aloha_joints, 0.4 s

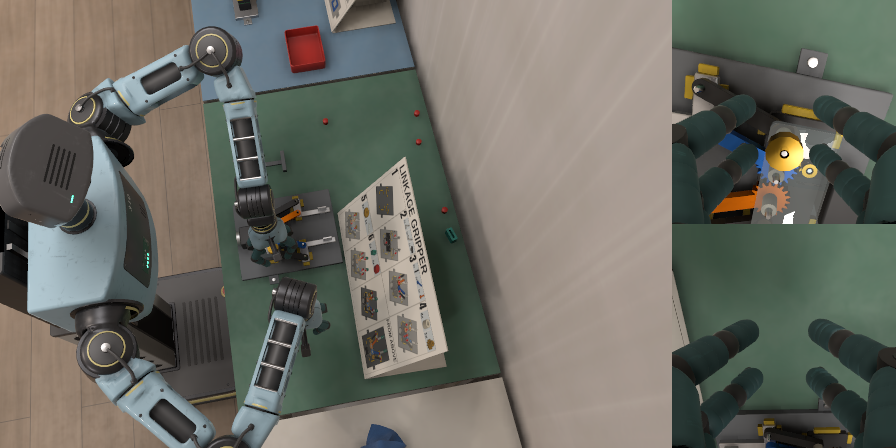R joints 75 56 -81 121 -100 92 65, 404 -191 110, 0 -2 -100, -100 1 0, 30, tips 18 -23 131, 19 23 131, -19 23 131, -19 -23 131. L joints 109 19 -124 117 -89 48 -76, 360 3 65, 4 -18 -98, -98 -19 0, 35, tips 19 26 131, 19 -25 131, -19 -26 131, -19 26 131. Torso joints 705. Base. Camera 444 -463 1371, 5 36 -93, 98 -18 -2
[1.894, 0.329, -2.164, 2.041, -1.550, 0.830, -1.319, 0.31, 0.019, 0.026, 0.131, 0.019, -0.025, 0.131, -0.019, -0.026, 0.131, -0.019, 0.026, 0.131, 1.304, 0.973, -1.416, 2.106, -1.748, 1.607, 1.134, 0.27, 0.018, -0.023, 0.131, 0.019, 0.023, 0.131, -0.019, 0.023, 0.131, -0.019, -0.023, 0.131, 0.705, 0.000, 0.000, 0.000]

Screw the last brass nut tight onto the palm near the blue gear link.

[1.945, 0.232, -2.185, 2.064, -1.693, 0.931, -0.030, 0.31, 0.019, 0.025, 0.131, 0.019, -0.025, 0.130, -0.019, -0.027, 0.131, -0.019, 0.026, 0.131, 1.305, 0.973, -1.416, 2.106, -1.747, 1.608, 1.134, 0.27, 0.018, -0.023, 0.131, 0.019, 0.023, 0.132, -0.019, 0.023, 0.132, -0.019, -0.023, 0.131, 0.705, 0.000, 0.000, 0.000]
